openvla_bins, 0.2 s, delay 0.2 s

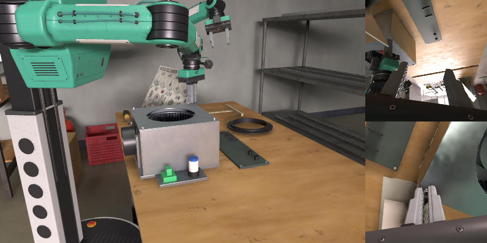R 38 -88 1118, 3 95 30, -63 25 -74, 8. L 164 -339 1226, 6 94 -35, 96 -15 -22, 56. Base. Camera 439, -3 -95 -30

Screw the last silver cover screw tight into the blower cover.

128 129 128 128 128 128 0 128 128 128 128 128 128 129 128 128 128
